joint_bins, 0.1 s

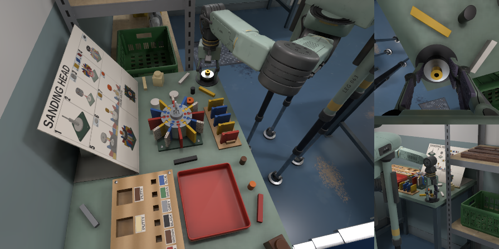R joints -23 107 86 132 75 81 -155, 477 -250 824, 0 0 -100, 73 -69 0, 54. Torso joints 588. Base. Camera 939 286 1392, -34 -51 -79, -83 56 0

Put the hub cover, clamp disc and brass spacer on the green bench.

128 128 129 128 128 128 128 150 128 128 128 128
